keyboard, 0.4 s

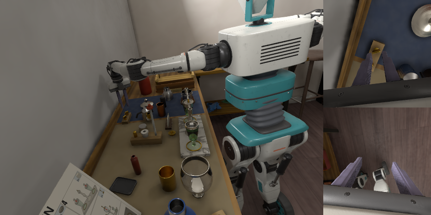R 552 454 1236, -1 100 0, 95 0 -31, 78. L -324 519 1067, 0 100 0, 89 0 45, 26. Base. Camera 1430, -8 47 88, 99 16 0

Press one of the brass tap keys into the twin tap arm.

L> q16
